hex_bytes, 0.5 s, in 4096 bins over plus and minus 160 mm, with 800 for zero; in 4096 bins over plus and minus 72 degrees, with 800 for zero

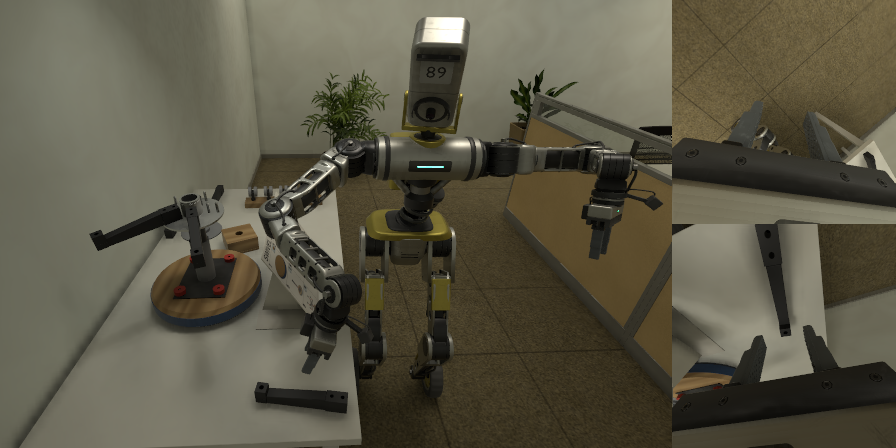R -54 667 550, -34 94 2, -4 1 -100, 48. L 654 509 744, 0 96 -29, -75 -19 -63, 52. Base. Camera 839, 0 51 86, 100 -1 0

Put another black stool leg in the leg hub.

ADC803A668207F486C914800800800800800800877800800800
